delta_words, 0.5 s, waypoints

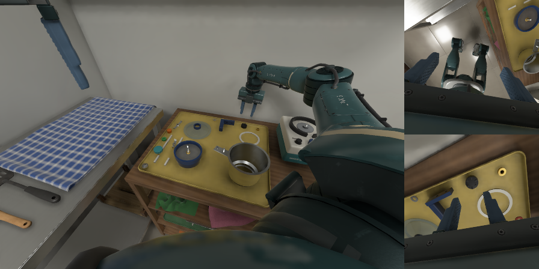R 228 419 633, -1 100 0, 90 1 -44, 41. L -212 75 161, 0 100 0, 82 0 57, 110. Base. Head -35 42. Camera 1300, 0 67 74, 100 0 0

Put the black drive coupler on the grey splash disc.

R right 4 down 83 away 2 cw 1 L right 0 B500500500
